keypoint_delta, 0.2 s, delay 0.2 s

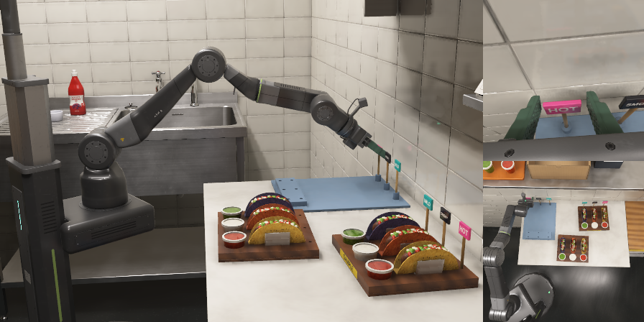R 415 459 1718, 79 60 6, 7 0 -100, 55. Base. Camera 561, -1 27 96, 100 2 0

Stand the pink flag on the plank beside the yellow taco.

R501500500501500475497499525 B500500500
